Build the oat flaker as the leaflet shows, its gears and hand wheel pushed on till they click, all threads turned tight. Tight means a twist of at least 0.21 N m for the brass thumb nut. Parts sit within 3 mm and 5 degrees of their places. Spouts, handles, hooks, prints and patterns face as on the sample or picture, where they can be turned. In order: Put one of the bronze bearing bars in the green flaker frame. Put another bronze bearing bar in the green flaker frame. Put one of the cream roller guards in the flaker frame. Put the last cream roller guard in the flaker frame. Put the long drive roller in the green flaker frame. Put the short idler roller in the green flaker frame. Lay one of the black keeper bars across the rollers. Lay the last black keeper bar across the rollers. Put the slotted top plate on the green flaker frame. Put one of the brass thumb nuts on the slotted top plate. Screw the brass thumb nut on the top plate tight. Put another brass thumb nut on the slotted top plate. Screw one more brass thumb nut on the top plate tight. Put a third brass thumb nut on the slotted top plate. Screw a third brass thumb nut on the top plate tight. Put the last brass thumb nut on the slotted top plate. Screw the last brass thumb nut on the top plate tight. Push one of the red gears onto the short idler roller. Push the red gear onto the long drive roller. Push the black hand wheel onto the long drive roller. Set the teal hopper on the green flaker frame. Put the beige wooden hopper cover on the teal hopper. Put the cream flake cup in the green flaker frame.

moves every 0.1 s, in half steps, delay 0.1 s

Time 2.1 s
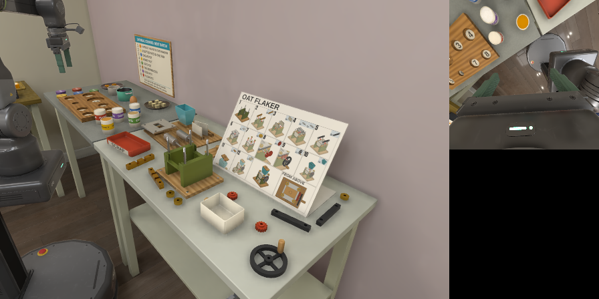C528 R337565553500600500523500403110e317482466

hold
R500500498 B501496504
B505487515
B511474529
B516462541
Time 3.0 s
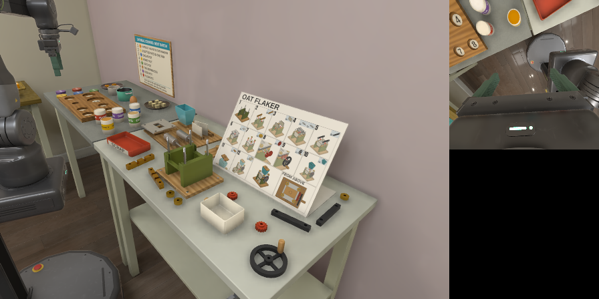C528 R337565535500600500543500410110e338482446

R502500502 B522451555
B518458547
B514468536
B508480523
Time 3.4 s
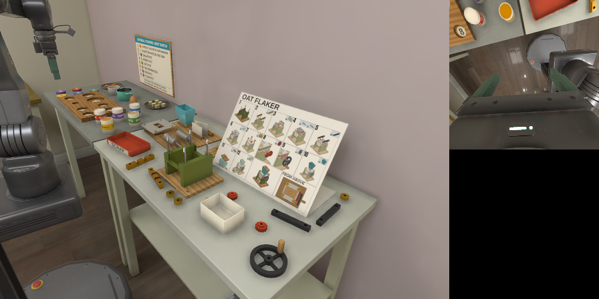C528 R341565523500600500556500417110e354482435

B504491509
B504493503
B509484504
B516471508
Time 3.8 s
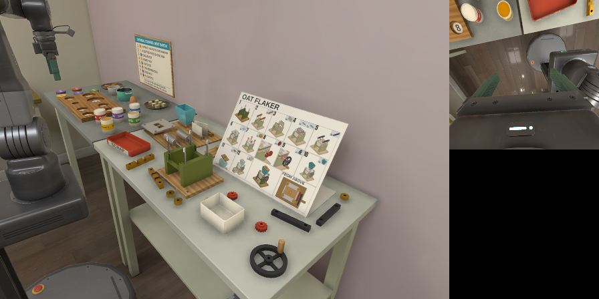C528 R342565521501600500558499418110e359482433

B523460512
B528453514
B530450515
B530449515
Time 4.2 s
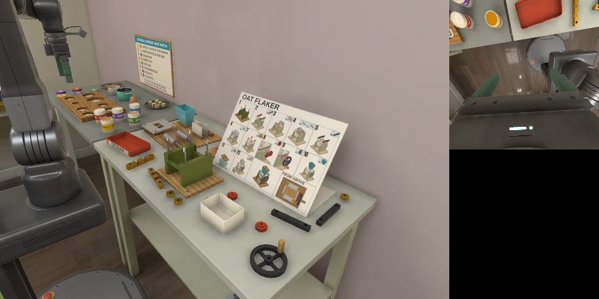C528 R361565511500600500561500421110e379482424

B528451515
B525457513
B521465511
B515475508
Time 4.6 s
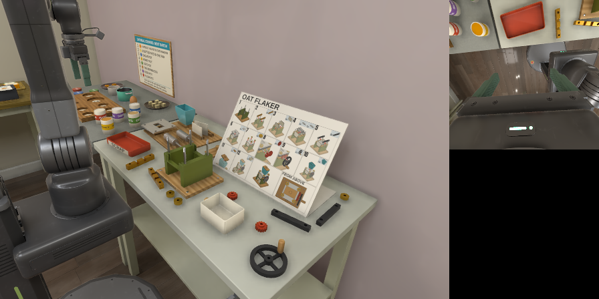C528 R379565502500600500564500423110e400482416

B507487504
hold
hold
hold
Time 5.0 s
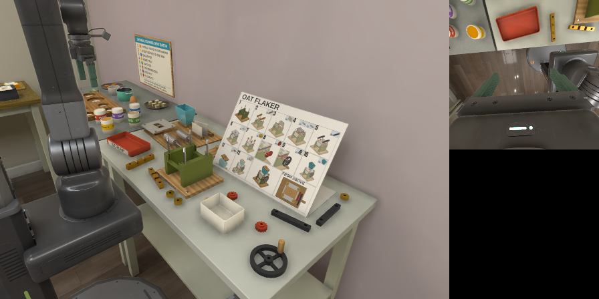C528 R381565501500600500565500424110e404482415

hold
hold
R509504491500498500500
R517512479500496500500
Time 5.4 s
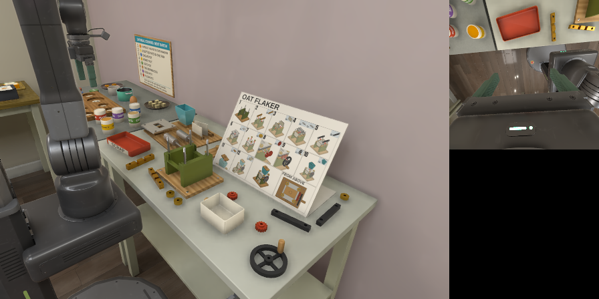C528 R381565501500600500565500424110e404482414

R532522462502490502500
R545532449504482502500
R554542437504476502500
R558546431506472502500
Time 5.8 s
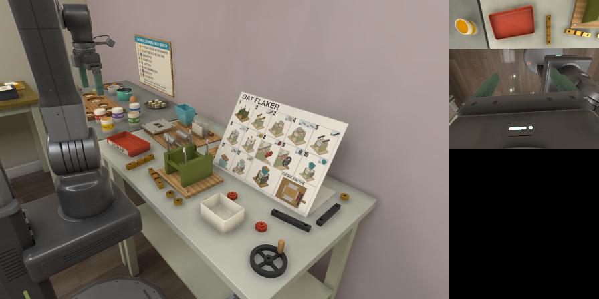C528 R390572490498600502574502433110e408484403

R558548429506468500500
R558548429506464500500
R558548431506464500500
R558548431508466500500
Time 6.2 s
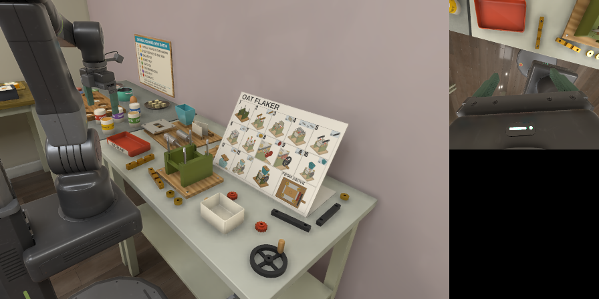C528 R403583474496600506589506455110e409489386

R558548431506466500500
R558548431506468498500
R554546437506474498500
R547540445504480498500
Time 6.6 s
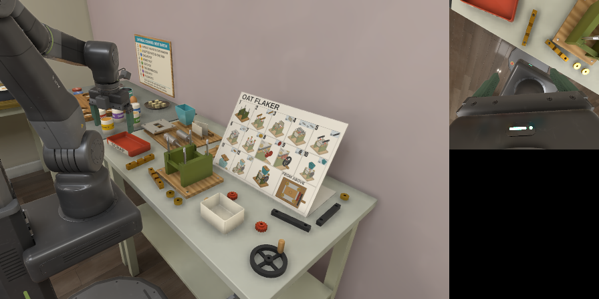C528 R416594459493599511597509477110e396493374

R534530462500488498500
R521518479500494500500
R512508493
hold
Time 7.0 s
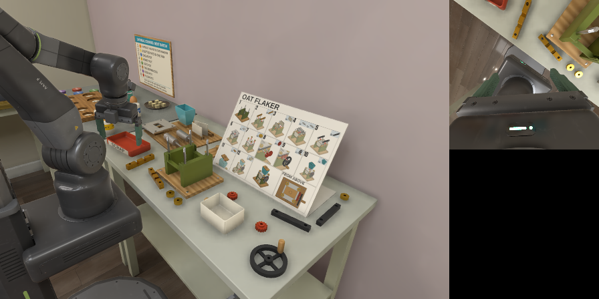C528 R421599453493599512598509484110e387493377

hold
hold
hold
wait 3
R501498516498502500460
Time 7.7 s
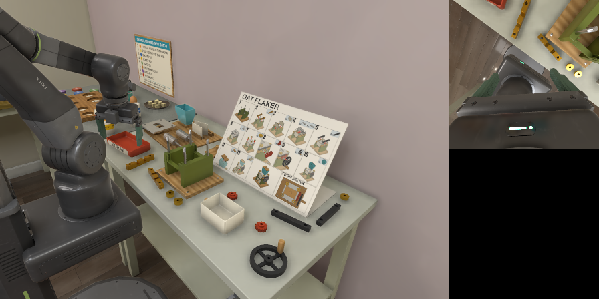C528 R421599453493599512598509483110e387493377

R504498530498506500460
R509502551496514500460
R512508567494524500500
R516522573492530498460
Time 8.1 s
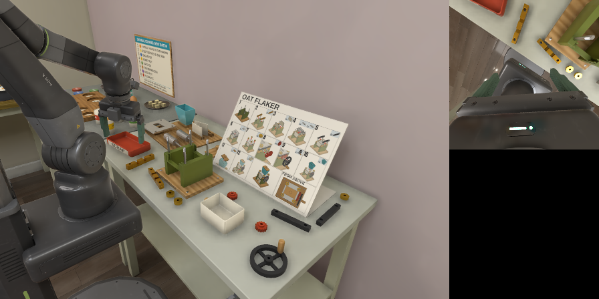C528 R422599461494599509597508475095e393487390

R518536567492534498460
R512546561492534498468
R505554556492534498500
R497564554494534498500
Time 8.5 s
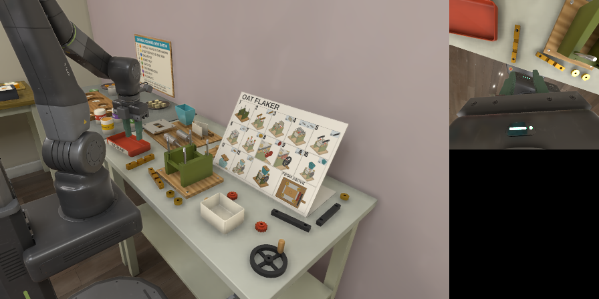C528 R425607476498600503587504451034e400482419

R493574552496532498500
R491578542496520498500
R494576530498508498500
R495558516
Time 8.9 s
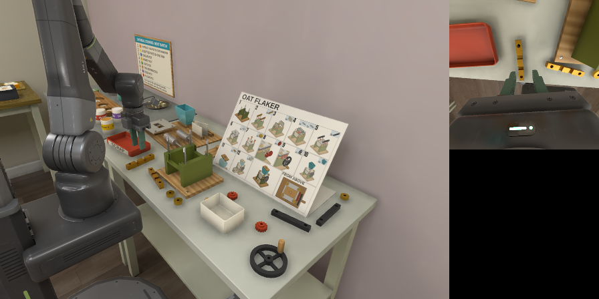C528 R423624486500600499576500435034e403486449

R498536504
R500516498
hold
hold
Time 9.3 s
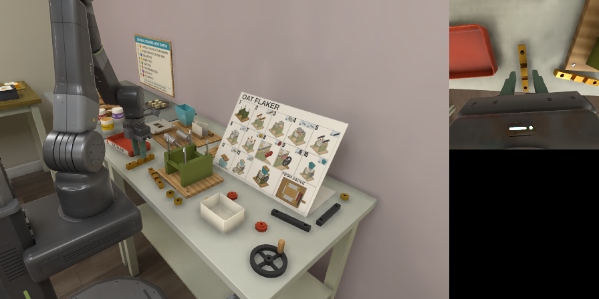C528 R423631488500600500576500435034e404488456

hold
hold
R500498498
R500498496
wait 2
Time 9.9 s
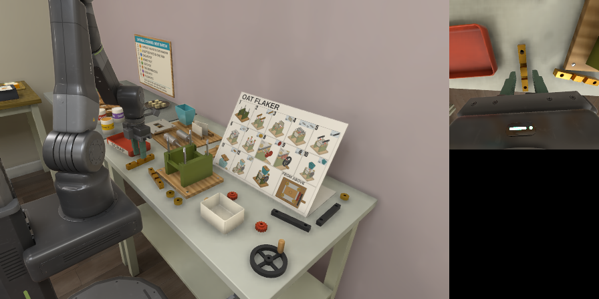C528 R423631487500600500576500435034e404488455

hold
R500502500500502500500
R500506500
R500510500502502500500
R500510498
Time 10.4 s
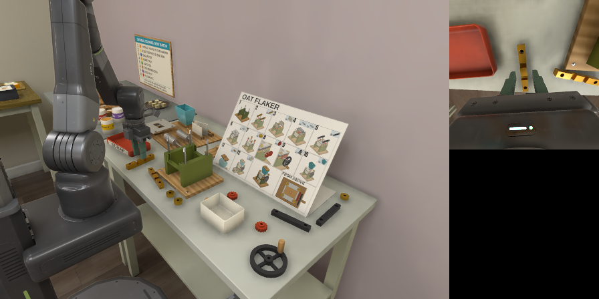C528 R423632487500600500576500434034e404488457

R500510498
R500510498
R500508498
R500508500
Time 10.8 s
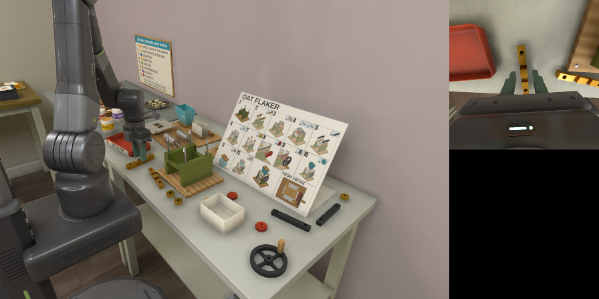C528 R423634487500600500575500434034e404489460

R500510500
R500510500
R500510498
R500510498
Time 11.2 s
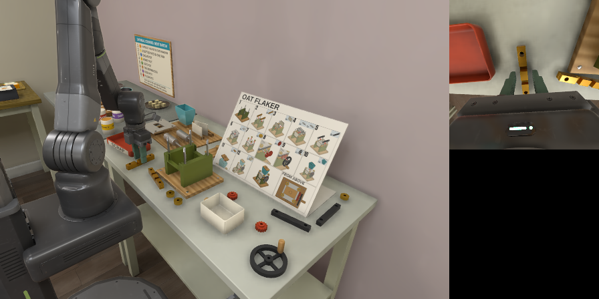C528 R423636488500600500575500434034e404491463

R500510498
R500508498
R502508500
R502510500
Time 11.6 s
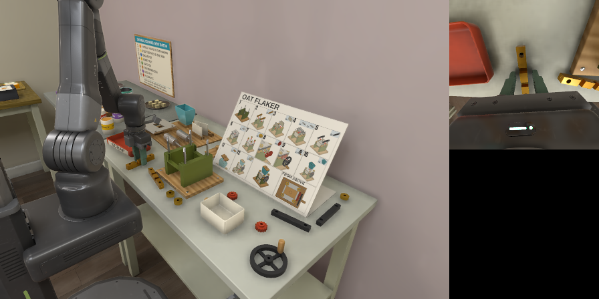C528 R423639487500600500575500434034e405492466

R500510498
R500510498
R500500498
hold
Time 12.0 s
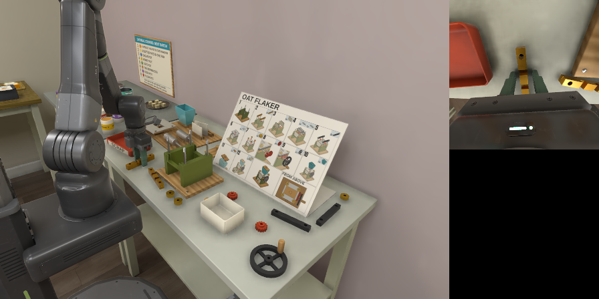C528 R423640488500600500575500434034e405492467

hold
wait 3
R498498498500500500466
R498496498
hold
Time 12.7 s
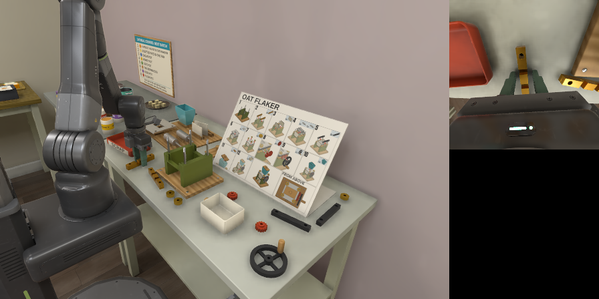C528 R423639487500600500575500434034e404492467

hold
hold
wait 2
R500486498
R504470498
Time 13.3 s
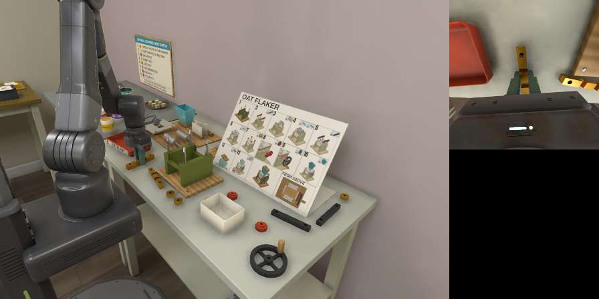C528 R423639487500600500575500434016e404491465

R518450495500502500500
R533430492500504500500
R549418487500506500500
R561414486500508500500
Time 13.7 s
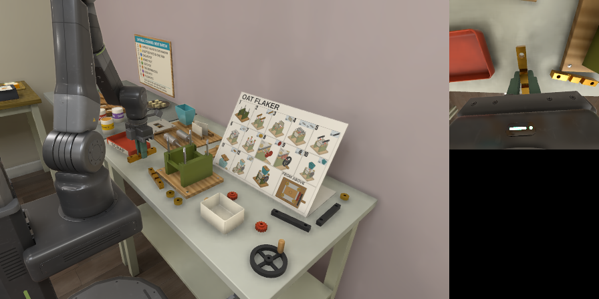C528 R428626486500600500574500433016e405485446

R567414482500508500500
R571416478500508500500
R574420474500510498500
R578426473498510498500
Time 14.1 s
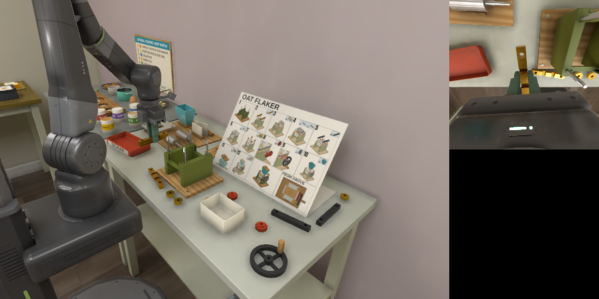C528 R443608482499600501569501428016e404482429

R578432471498508498500
R578444471500506498500
R564466474500504500500
R547490481500504500500
